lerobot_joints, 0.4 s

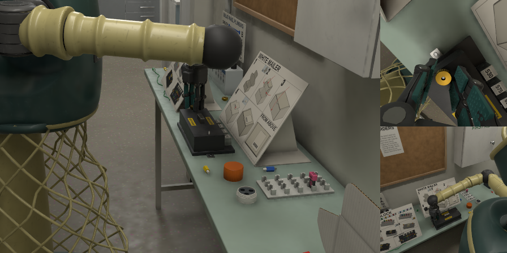R joints 88 -4 78 107 85 80 52, 443 296 937, 0 -1 -100, 86 -51 0, 34. Torso joints 741. Camera 741 -1325 1532, -17 91 -38, 98 20 2
{"j1.pos": 87.7, "j2.pos": -3.7, "j3.pos": 78.0, "j4.pos": 107.5, "j5.pos": 84.6, "j6.pos": 79.7, "j7.pos": 52.3, "grip.pos": 30, "t1.pos": 741.1}

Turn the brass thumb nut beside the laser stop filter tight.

{"j1.pos": 89.1, "j2.pos": -4.0, "j3.pos": 76.5, "j4.pos": 107.5, "j5.pos": 85.1, "j6.pos": 77.6, "j7.pos": 4.7, "grip.pos": 30, "t1.pos": 745.9}
